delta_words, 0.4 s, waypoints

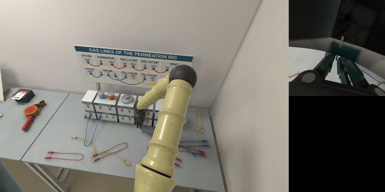R -10 1019 764, 0 100 8, 99 1 -13, 13. Camera 1945, 2 68 73, 100 -3 0

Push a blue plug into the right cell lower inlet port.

R near 1 tipaway 0 close 7
